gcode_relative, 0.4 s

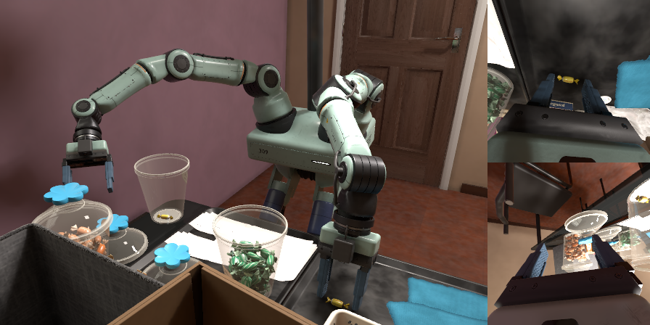R 606 -295 98, 54 54 -64, -71 70 -1, 86. L 583 330 27, 28 0 -96, 1 100 0, 54. Camera 1146 466 522, -79 -47 -39, -51 86 -1

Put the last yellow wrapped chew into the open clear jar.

T2 G91 G1 X0.9 Y0.3 Z-3.2 A0.0 B0.2 C0.0 S53.7
